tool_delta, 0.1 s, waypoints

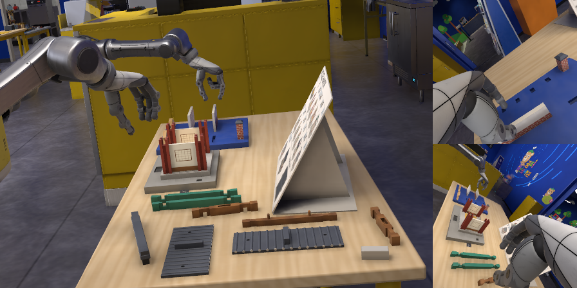R -206 296 1286, 15 96 23, 53 -28 80, 40, tips 14 23 134, 25 79 135, 6 79 136, -11 80 131. L -58 424 2114, 0 100 -1, -100 0 4, 19, tips 14 -25 134, 16 -76 135, 7 -47 80, -11 -44 71. Base. Camera 536, -3 27 96, 99 11 0

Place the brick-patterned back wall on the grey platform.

R500499500500500500499t500500501i500500500m500501500r500500500 L499500507500499500501t500499500i500500500m500500500r500500499 B500500500
